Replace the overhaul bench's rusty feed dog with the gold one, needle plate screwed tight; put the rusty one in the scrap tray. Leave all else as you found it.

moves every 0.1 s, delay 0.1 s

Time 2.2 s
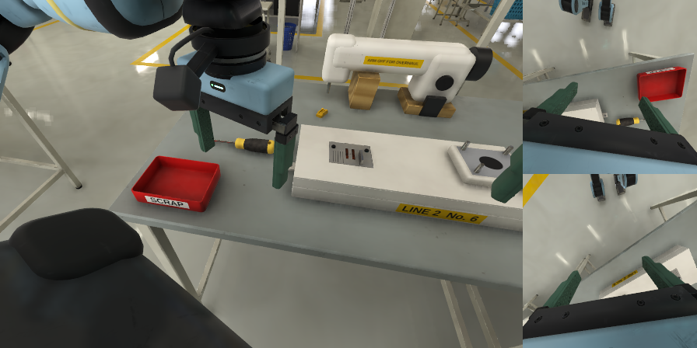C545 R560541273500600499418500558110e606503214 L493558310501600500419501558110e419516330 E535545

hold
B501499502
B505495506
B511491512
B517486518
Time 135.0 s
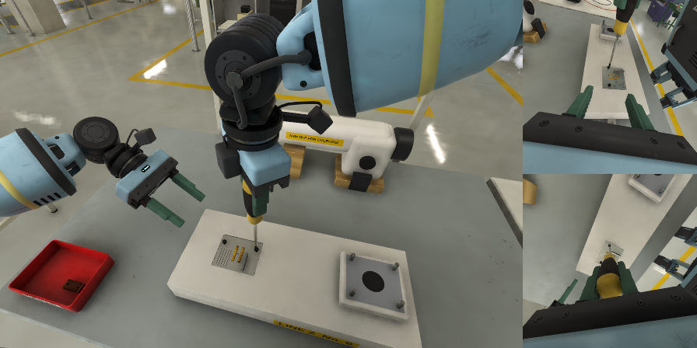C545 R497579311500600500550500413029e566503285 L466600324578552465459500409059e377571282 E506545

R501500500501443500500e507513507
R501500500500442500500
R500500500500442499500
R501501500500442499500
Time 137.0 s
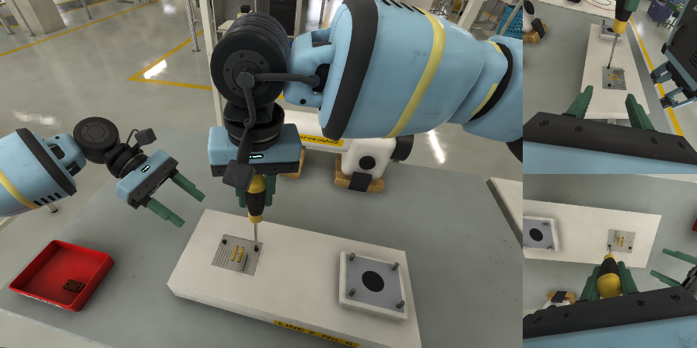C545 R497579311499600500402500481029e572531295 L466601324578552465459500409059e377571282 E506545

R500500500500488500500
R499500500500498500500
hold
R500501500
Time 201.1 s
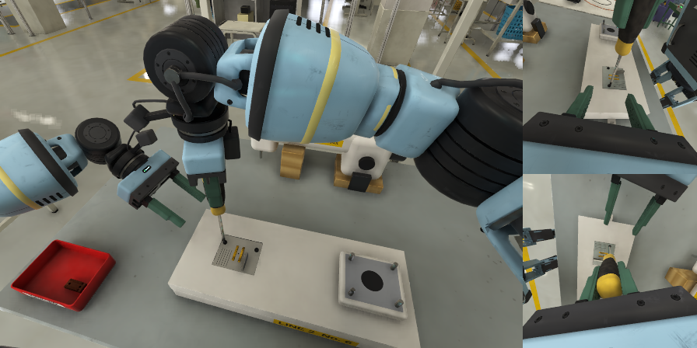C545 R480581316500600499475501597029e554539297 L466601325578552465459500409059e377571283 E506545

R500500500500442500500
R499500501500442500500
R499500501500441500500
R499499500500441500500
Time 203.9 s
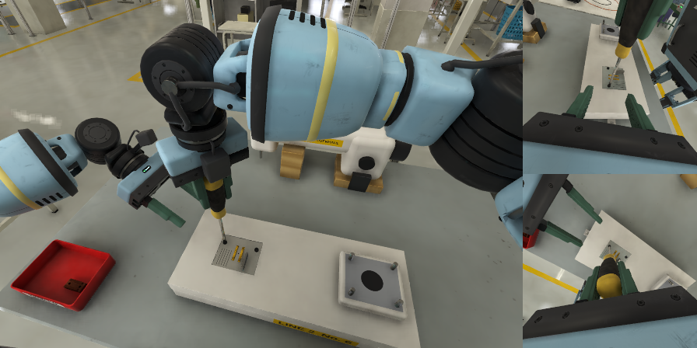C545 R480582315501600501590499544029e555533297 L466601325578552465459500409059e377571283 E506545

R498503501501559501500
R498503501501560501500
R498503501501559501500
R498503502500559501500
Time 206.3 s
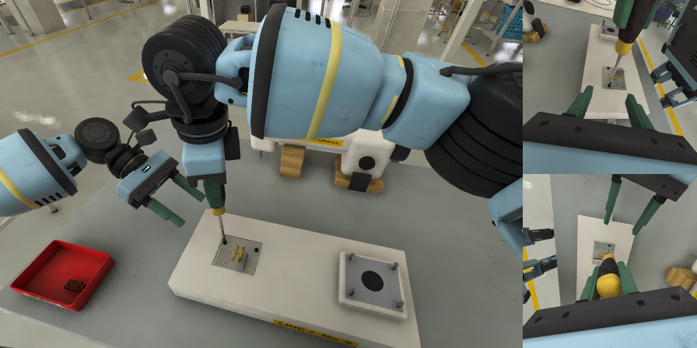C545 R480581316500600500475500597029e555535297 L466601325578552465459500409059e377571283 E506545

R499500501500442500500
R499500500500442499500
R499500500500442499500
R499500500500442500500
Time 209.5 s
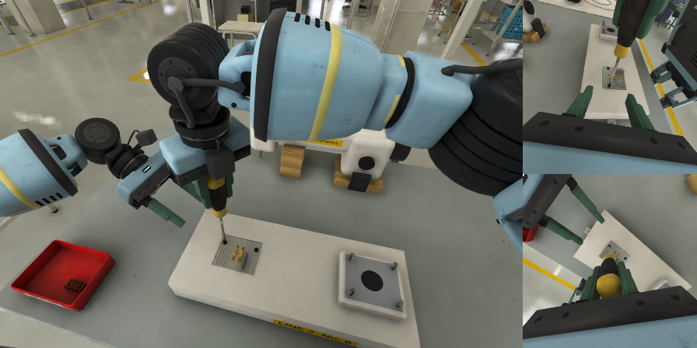C545 R480582316500600499583501556029e555534297 L466601325578552465459500409059e377571283 E506545

R499502500501526500500
R499502500500525501500
R500502501500520501500
R500502501500513501500
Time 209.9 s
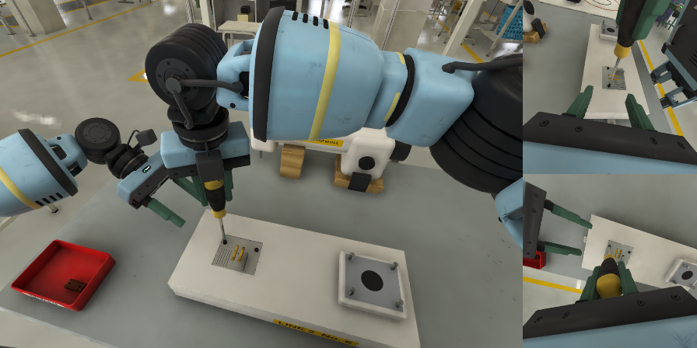C545 R480582316500600500597500523029e555533297 L466601325578552465459500409059e377571283 E506545

R500500500500498500500
hold
hold
hold
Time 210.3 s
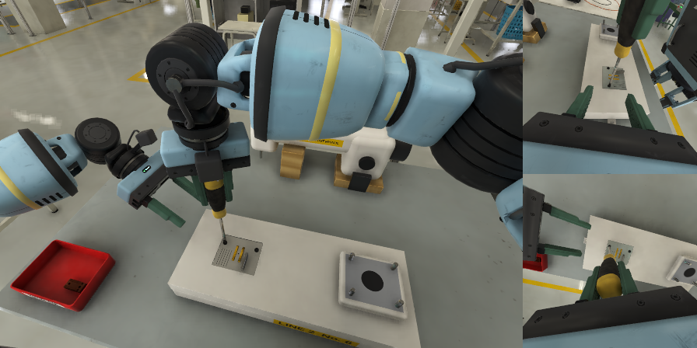C545 R480582316500600499597500523029e555533297 L466601325578552465459500409059e377571283 E506545

hold
R500501500
R500502500
R500502500500504500500
R500502500500508500500
R500502501500509500500
R500502501500509500500
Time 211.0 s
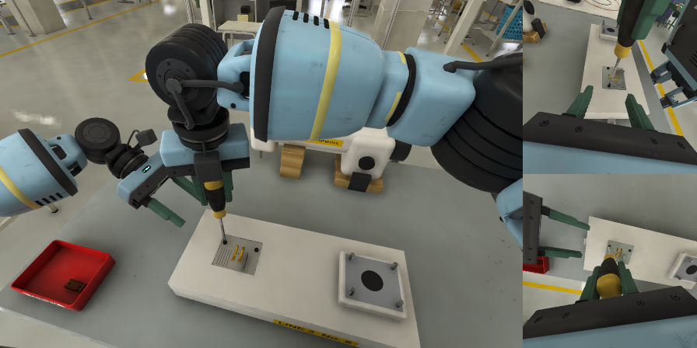C545 R480583316500600500599500517029e555533297 L466601325578552465459500409059e377571283 E506545

R500502501500511500500
R500502500500511500500
R500502500500508500500
R500502501500506500500
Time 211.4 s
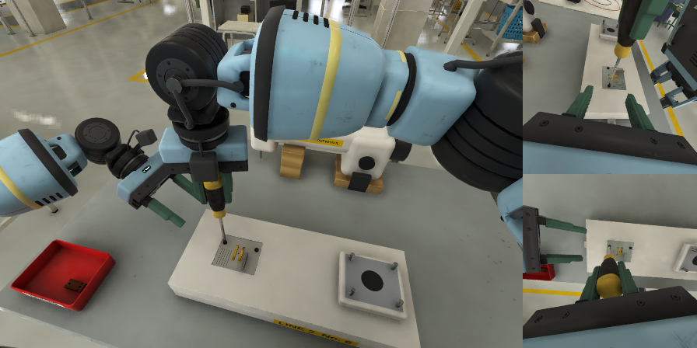C545 R480582316500600500600500504029e555533297 L466601325578552465459500409059e377571283 E506545

R500502501500505500500
R500502501500505500500
R500502500500505500500
R500502500500505500500
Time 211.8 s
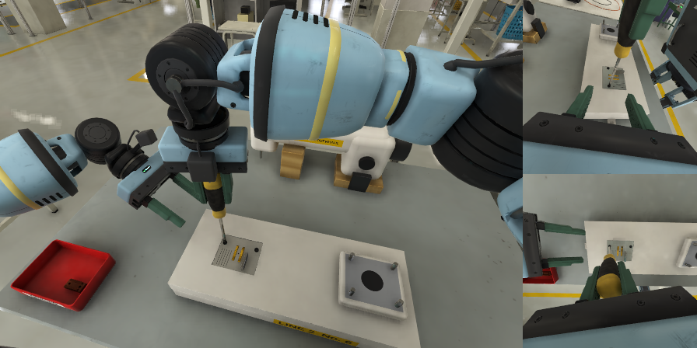C545 R480582316500600499600500499029e555533297 L466601325578552465459500409059e377571283 E506545

R500502500500505500500
R500502501500505500500
R500502501500505500500
R500502501500505500500
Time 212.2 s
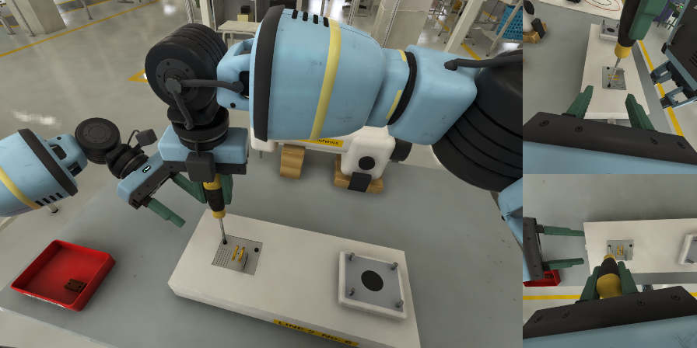C545 R480583316500600500600500494029e555532297 L466601325578552465459500409059e377571283 E506545

R500502500500504500500
R500502500500505500500
R500502501500505500500
R500502501500505500500
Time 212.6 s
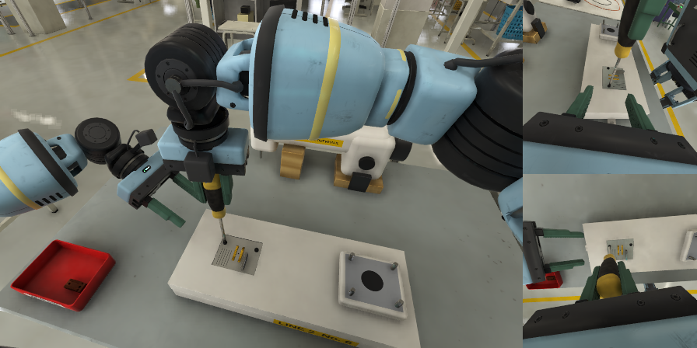C545 R480582316500600500599500489029e555532296 L466601325578552465459500409059e377571283 E506545

R500502501500505500500
R500502500500505500500
R500502500500505500500
R500502500500505500500
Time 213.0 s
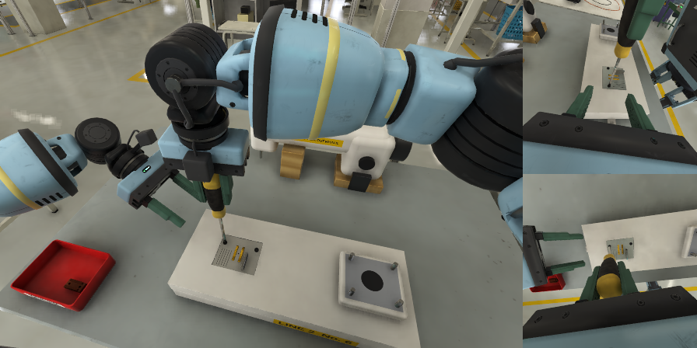C545 R480582316500600499599500485029e555532296 L466601325578552465459500409059e377571283 E506545

R500502501500505500500
R500502501500505500500
R500502500500505500500
R500502500500505500500
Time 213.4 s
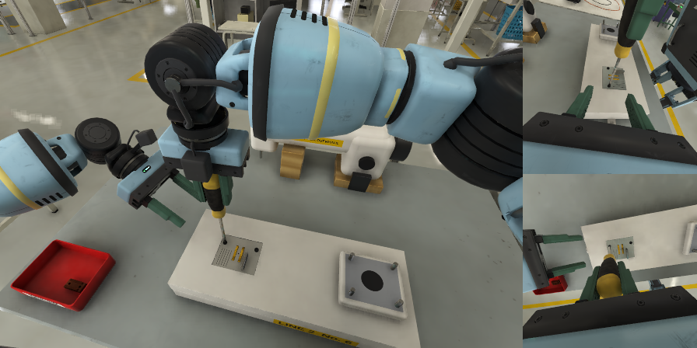C545 R480582316500600499598500480029e555532296 L466601325578552465459500409059e377571283 E506545

R500502500500505500500
R500502501500506500500
R500502501500506500500
R500500500500499500500
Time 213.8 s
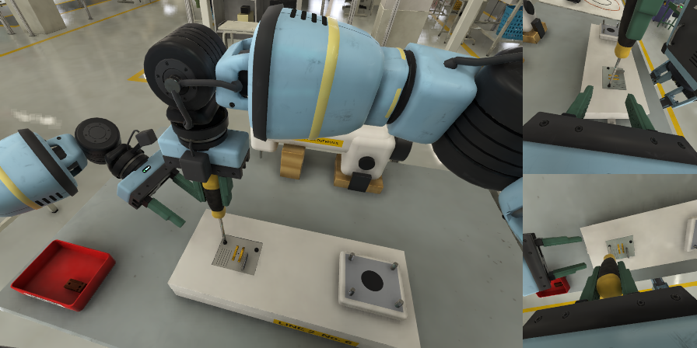C545 R480583316500600500597500476029e555532296 L466601325578552465459500409059e377571283 E506545

hold
hold
hold
hold
R500498500500497500500
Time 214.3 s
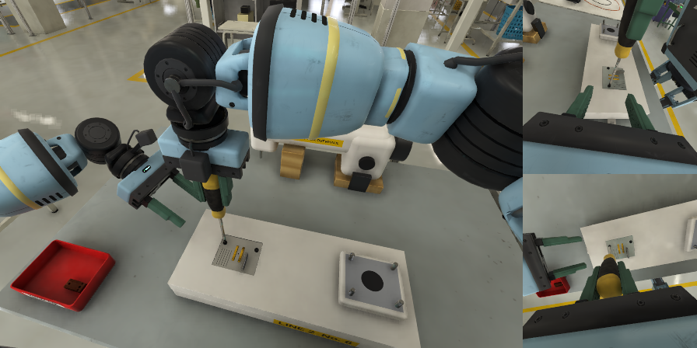C545 R480582316500600500597500476029e555532296 L466601325578552465459500409059e377571283 E506545

R500496500500495500500
R500493500500496500500
R500490500
R500482500500501500500
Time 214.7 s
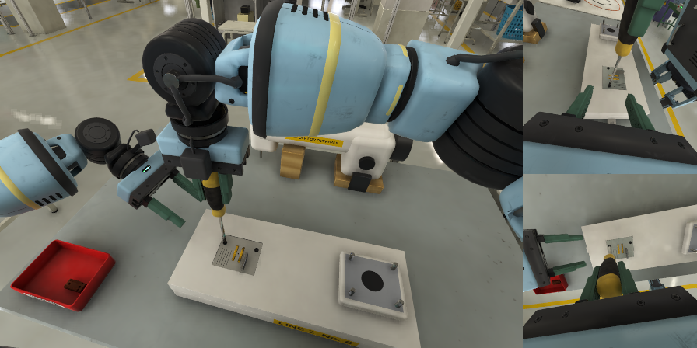C545 R480581316500600500598500481029e555531296 L466601325578552465459500409059e377571283 E506545

R501476501501499501500
R504482502505485503500
R507493504508469504500
R509499505510461505500
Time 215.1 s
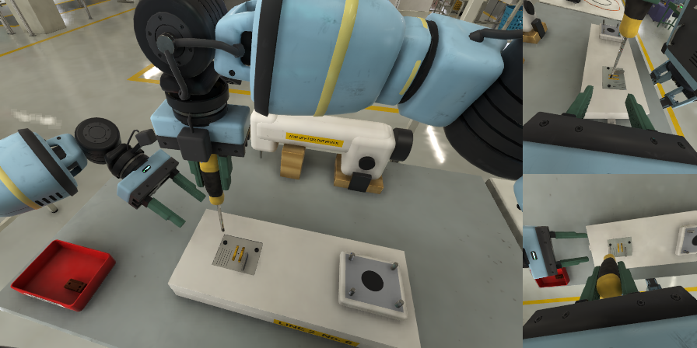C545 R481573316498600503600502490029e557527295 L466601325578552465459500409059e377571283 E506545

R509501504510459505500
R509502504511458503500
R509503504513458502500
R509503504514458502500
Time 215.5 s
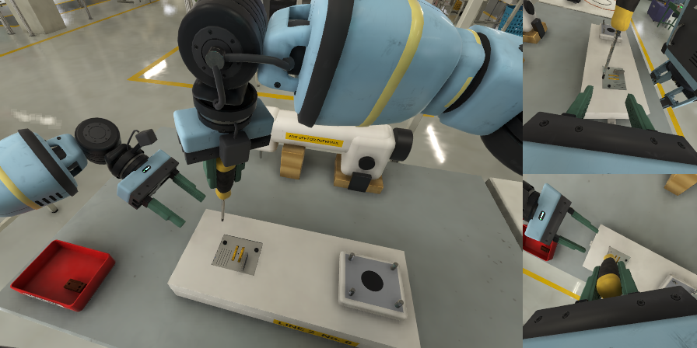C545 R485573318486598513586506550029e568530296 L466601325578552465459500409059e377571283 E506545

R509504504515459501500
R509505504517459499500
R508507504519460498500 L501498500
R508508504520461498500 L507488502501502502500
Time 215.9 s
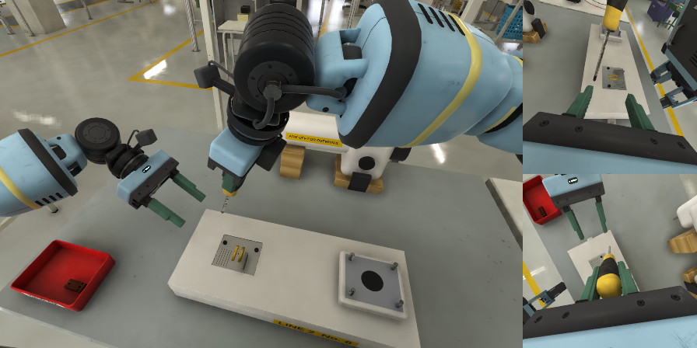C545 R489575320473594523540489591029e579535295 L466601325578552465459500409059e377571283 E506545

R509508503520462497500 L514477503502504503500
R510509504522462495500 L522465505503505505500
R510511504523463495500 L527457507504507506500
R509511503524465495500e525508490 L530455508504508507500
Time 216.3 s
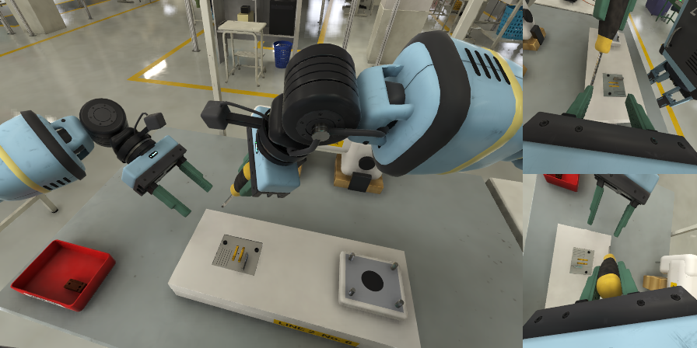C545 R492579321461586532483459590029e590541292 L472592326573557462454500411059e381568288 E506545

R509511503524467494500 L532457507504508507500
R507508502519473495500 L531466505504507506500
R505506501512482497500 L528479502503506505500
R502502501506491498500 L524496496502504503500e520491511
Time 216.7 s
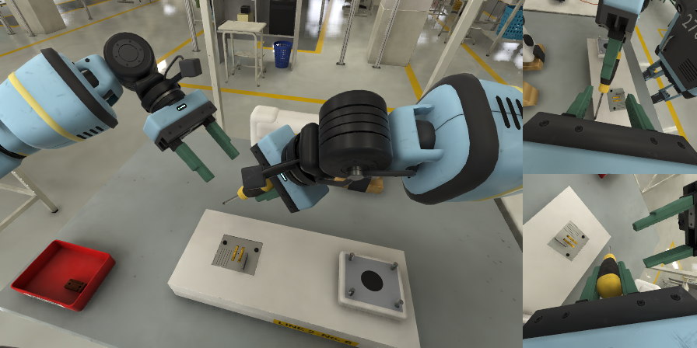C545 R496583323450578538444437554029e600544288 L485574329563566458444501417059e396558301 E506545

R500500500502497499500 L520511491
R499500500 L517519488500500500500
L517521487
L517518488
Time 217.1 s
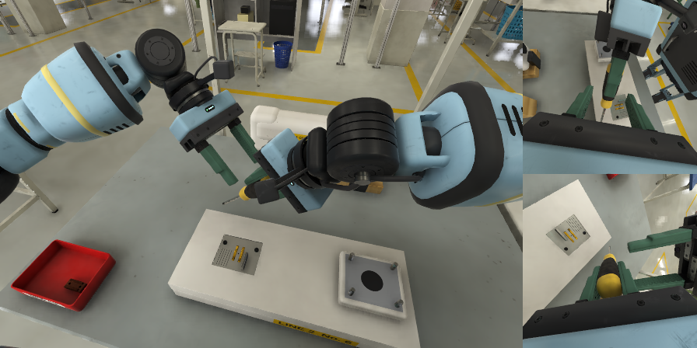C545 R497584323448577538438436545029e601545288 L495577326559568457441500419059e402558304 E506545

L514516490500500500460
L507509495500500500460
L502503498500500500460
L500500500500500500460
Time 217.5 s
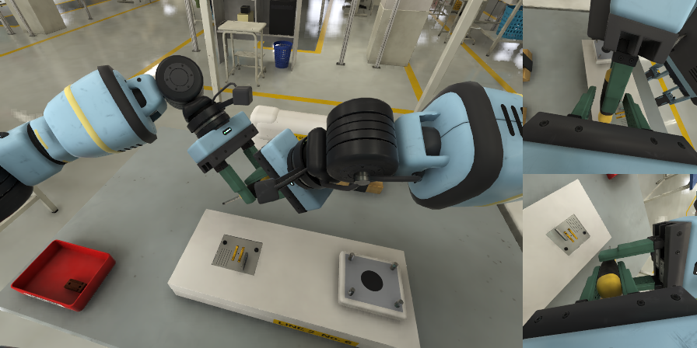C545 R496584323448577538438436546029e601545288 L500583322559568457441500419042e404561304 E506545

L500500500500500500490
L500500500500500500490
L500500500500500500490
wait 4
R500500500500499500531
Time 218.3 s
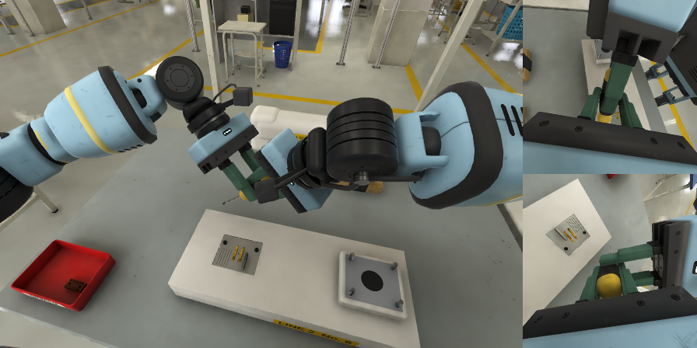C545 R497584323448577538438436546029e601545288 L500583321559569457441500419032e404561304 E506545

hold
R500500500
hold
hold
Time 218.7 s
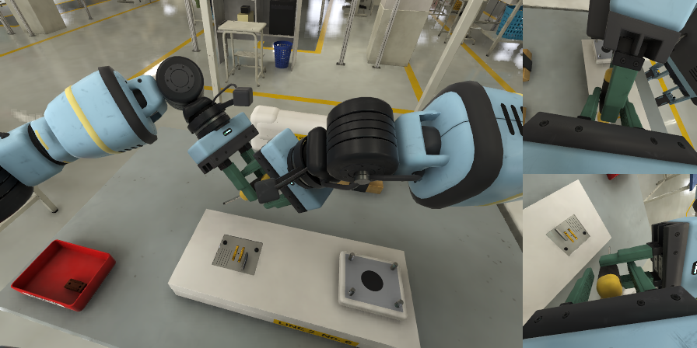C545 R496584323448577537438436545060e601545287 L500583322559568457441500419032e404561304 E506545

hold
R504495498
R510486493
R516477489
R520473486
